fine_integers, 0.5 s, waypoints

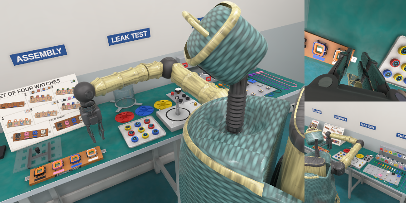R 655 34 858, 1 -1 -100, -41 -91 0, 27. Base. Camera -86 484 1459, 56 -67 -49, -80 -59 -11
65508,3447,85766,30642,-6653,175,2721,0,0,0

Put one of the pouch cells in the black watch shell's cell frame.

66115,-15625,86265,31237,-2085,131,2733,4,0,6
